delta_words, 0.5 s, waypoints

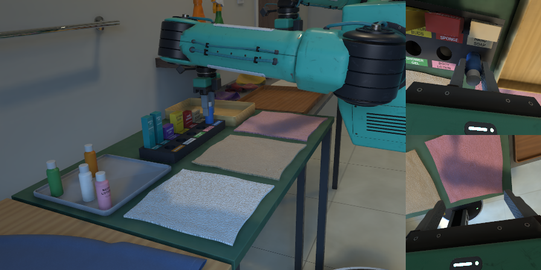R 270 185 1270, 0 100 0, 57 0 82, 110. L 0 351 1239, 0 100 0, 48 0 88, 28. Base. Camera 1173, -2 33 94, 100 6 0

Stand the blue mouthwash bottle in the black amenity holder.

R right 0 tipaway 0 L down 10 close 4 B500500500
